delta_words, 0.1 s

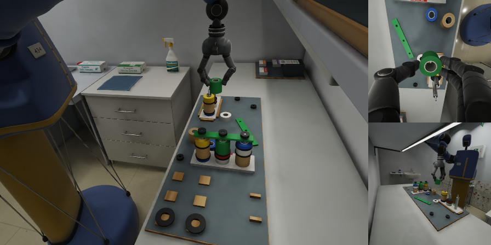R 103 364 831, -1 100 -1, -97 -1 26, 42, tips 0 -32 176, 15 32 178, -15 32 178. Camera 600, -5 56 83, 100 8 0

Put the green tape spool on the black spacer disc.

R left 2 away 57 tipaway 0 close 15t500513496i500489497m500490497
